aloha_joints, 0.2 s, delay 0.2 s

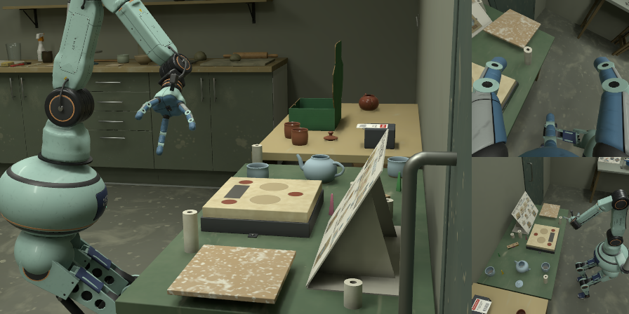R joints 12 0 134 -68 59 -121, 264 -270 1019, -11 -81 -57, -95 26 -18, 142, tips 0 -82 147, 71 41 147, -71 41 147. Torso joints 213. Base. Camera 406 -1996 1362, 3 97 -24, 100 -4 -3
[0.205, 0.003, 2.331, -1.195, 1.031, -2.114, 1.00, 0.000, -0.082, 0.147, 0.071, 0.041, 0.147, -0.071, 0.041, 0.147, 0.213, 0.000, 0.000, 0.000]

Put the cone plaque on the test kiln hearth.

[0.204, 0.007, 2.327, -1.193, 1.033, -2.115, 1.00, 0.000, -0.082, 0.147, 0.071, 0.041, 0.147, -0.071, 0.041, 0.147, 0.214, 0.058, 0.036, -0.057]
